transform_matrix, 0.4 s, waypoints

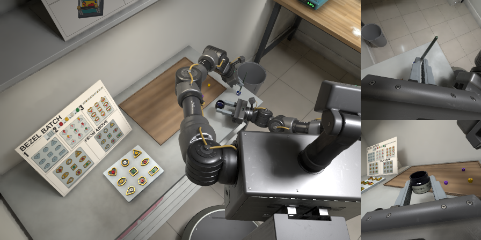R 539 140 88, 26 97 0, 97 -26 0, 42. L 675 36 101, 11 -63 -77, -98 -17 0, 5. Base. Camera -264 350 1267, 52 -2 -86, 4 -100 4
right matrix: -0.001 0.966 0.260 0.539 0.001 -0.260 0.966 0.140 1.000 0.001 -0.001 0.088; gripper: 0.042
left matrix: 0.134 -0.985 0.110 0.675 -0.753 -0.173 -0.634 0.036 0.644 0.002 -0.765 0.101; gripper: 0.005
base: 0.000 0.000 0.000

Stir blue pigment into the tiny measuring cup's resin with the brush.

right matrix: -0.001 0.966 0.260 0.539 0.001 -0.260 0.966 0.139 1.000 0.001 0.000 0.088; gripper: 0.033
left matrix: 0.134 -0.985 0.109 0.678 -0.755 -0.173 -0.633 0.039 0.642 0.003 -0.766 0.100; gripper: 0.000
